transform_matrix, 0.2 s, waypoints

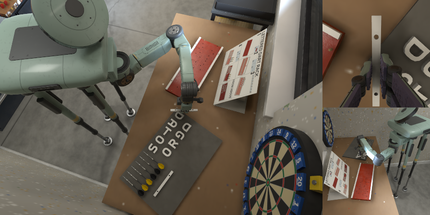R 554 -211 86, 0 -1 -100, -12 -99 0, 12. Base. Camera 406 -584 1096, 2 37 -93, 99 -11 -3
matrix: 0.993 -0.118 0.003 0.554 -0.118 -0.993 -0.005 -0.211 0.003 0.005 -1.000 0.086; gripper: 0.012
base: 0.000 0.000 0.000

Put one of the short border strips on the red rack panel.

matrix: 0.920 -0.391 -0.001 0.549 -0.391 -0.920 0.003 -0.156 -0.002 -0.002 -1.000 0.084; gripper: 0.007
